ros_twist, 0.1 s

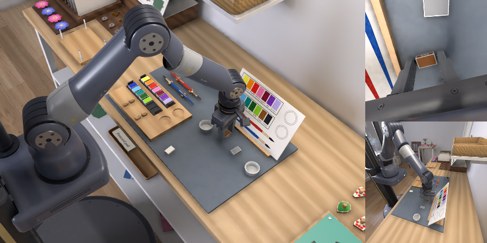R 557 -165 25, 1 0 -100, -98 -18 -1, 38. Base. Camera -35 -754 1056, 37 53 -76, 81 -59 -1

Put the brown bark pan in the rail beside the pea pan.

twist: {linear: {x: 0.000, y: 0.000, z: 0.000}, angular: {x: 0.00, y: 0.00, z: 0.00}}
gripper: {position: 0.025}
cmd_vel: {linear: {x: 0.000, y: 0.000}, angular: {z: 0.00}}
